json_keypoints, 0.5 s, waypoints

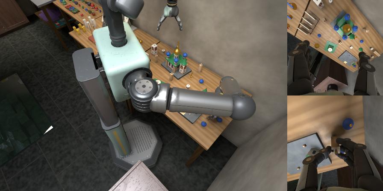R 529 -243 878, 1 -5 -100, 14 -99 5, 17, tips 0 -17 144, 23 11 145, 0 18 147, -23 12 145. L 455 299 1222, 0 0 -100, 84 -54 0, 126, tips 0 76 145, 23 -74 147, 0 -74 147, -23 -74 147. Base. Camera -33 -574 1865, 16 54 -82, 93 -36 -5
{"right": {"points": [528.0, -236.8, 998.2, 526.0, -224.4, 877.4, 531.3, -261.1, 879.2], "thumb": [0.0, -16.6, 143.9], "index": [23.0, 11.3, 145.4], "middle": [0.0, 18.2, 147.0], "ring": [-23.0, 12.5, 145.5]}, "left": {"points": [455.4, 298.4, 1341.5, 516.3, 258.9, 1221.2, 393.8, 338.5, 1221.8], "thumb": [0.0, 75.7, 144.9], "index": [23.0, -74.1, 146.5], "middle": [0.0, -74.1, 146.5], "ring": [-23.0, -74.1, 146.5]}, "base": [0.0, 0.0, 0.000]}

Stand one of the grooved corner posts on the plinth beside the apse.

{"right": {"points": [517.5, -195.3, 1058.7, 517.0, -192.6, 938.2, 522.2, -214.6, 939.8], "thumb": [0.0, -11.0, 141.9], "index": [23.0, 11.4, 144.8], "middle": [0.0, 10.7, 144.9], "ring": [-23.0, 12.6, 145.5]}, "left": {"points": [455.5, 297.9, 1341.6, 516.3, 258.4, 1221.4, 393.8, 338.0, 1221.9]}, "base": [-0.1, 0.2, 0.000]}
